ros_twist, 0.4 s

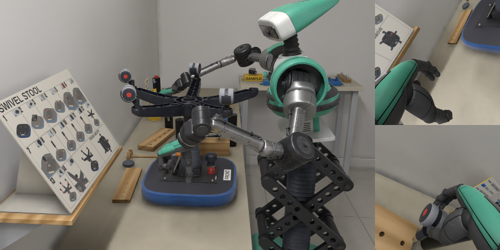R 647 -514 158, 18 -14 -97, 93 -29 21, 41, tips 15 21 124, 24 76 125, 7 78 126, -10 41 56, -22 42 51. L 439 542 260, 1 0 -100, -82 57 -1, 72, tips 15 -3 124, 24 -90 125, 7 -90 125, -10 -40 66, -21 -39 59. Base. Camera 295 1596 777, 10 -94 -32, -100 -10 -2

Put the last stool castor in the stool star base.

right_twist: {linear: {x: 0.001, y: -0.001, z: 0.093}, angular: {x: 0.00, y: 0.00, z: 0.00}}
right_gripper: {position: 0.026}
right_thumb: {thumb_x: 0.000, thumb_y: 0.000, thumb_z: 0.000}
right_index: {index_x: 0.000, index_y: 0.000, index_z: 0.000}
right_middle: {middle_x: 0.000, middle_y: 0.000, middle_z: 0.000}
right_ring: {ring_x: 0.000, ring_y: 0.000, ring_z: 0.000}
right_little: {little_x: 0.000, little_y: 0.000, little_z: 0.000}
left_twist: {linear: {x: 0.000, y: 0.000, z: 0.000}, angular: {x: 0.00, y: 0.00, z: 0.00}}
left_gripper: {position: 0.072}
left_thumb: {thumb_x: 0.000, thumb_y: 0.000, thumb_z: 0.000}
left_index: {index_x: 0.000, index_y: 0.000, index_z: 0.000}
left_middle: {middle_x: 0.000, middle_y: 0.000, middle_z: 0.000}
left_ring: {ring_x: 0.000, ring_y: 0.000, ring_z: 0.000}
left_little: {little_x: 0.000, little_y: 0.000, little_z: 0.000}
cmd_vel: {linear: {x: 0.000, y: 0.000}, angular: {z: 0.000}}
